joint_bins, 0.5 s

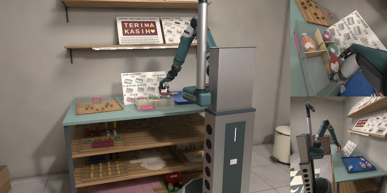R joints -26 18 136 -13 -3, 467 207 126, 3 -1 -100, 88 47 2, 40, tips 15 9 125, 15 84 126, 6 44 69. Torso joints 645. Base. Camera -1102 785 466, 94 -25 -22, -26 -96 -3

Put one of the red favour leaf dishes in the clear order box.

116 126 133 126 130 66 128 128 128 128 128 128 128 128 128 128 128 128 128
